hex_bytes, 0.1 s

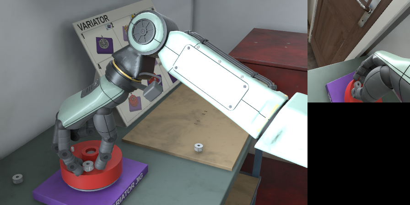R -121 386 550, 0 100 1, -99 0 -10, 20, tips 18 36 149, 31 75 150, 8 77 150, -13 49 71. Camera 1278, 0 43 90, 100 0 0

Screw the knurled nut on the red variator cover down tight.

7FF80080080880660AD2C8008008008008008008008008008007FA826
